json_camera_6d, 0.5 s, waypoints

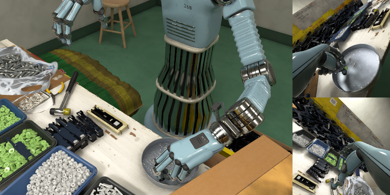R -167 -184 695, -1 76 65, -65 49 -58, 108, tips 16 23 126, 25 155 127, 7 155 127, -11 156 122, -28 156 103. L 75 204 693, -5 77 63, 94 -17 29, 21, tips 16 -70 128, 26 -108 127, 6 -108 127, -10 -63 72, -21 -61 63. Camera 626, 1 -76 -64
{"right": {"position": [-0.167, -0.184, 0.695], "rotation": [0.760, 0.422, -0.494, -0.650, 0.488, -0.583], "gripper": 0.108, "thumb": [0.016, 0.023, 0.126], "index": [0.025, 0.155, 0.127], "middle": [0.007, 0.155, 0.127], "ring": [-0.011, 0.156, 0.122], "little": [-0.028, 0.156, 0.103]}, "left": {"position": [0.075, 0.204, 0.693], "rotation": [-0.333, -0.609, 0.720, 0.941, -0.172, 0.290], "gripper": 0.021, "thumb": [0.016, -0.070, 0.128], "index": [0.026, -0.108, 0.127], "middle": [0.006, -0.108, 0.127], "ring": [-0.010, -0.063, 0.072], "little": [-0.021, -0.061, 0.063]}}

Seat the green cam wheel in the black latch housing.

{"right": {"position": [-0.167, -0.184, 0.695], "rotation": [0.760, 0.422, -0.494, -0.650, 0.488, -0.583], "gripper": 0.108, "thumb": [0.016, 0.023, 0.126], "index": [0.025, 0.155, 0.127], "middle": [0.007, 0.155, 0.127], "ring": [-0.011, 0.156, 0.122], "little": [-0.028, 0.156, 0.103]}, "left": {"position": [0.075, 0.211, 0.699], "rotation": [-0.334, -0.607, 0.721, 0.941, -0.172, 0.290], "gripper": 0.022, "thumb": [0.016, -0.069, 0.128], "index": [0.026, -0.108, 0.127], "middle": [0.006, -0.108, 0.127], "ring": [-0.010, -0.063, 0.073], "little": [-0.020, -0.061, 0.062]}}
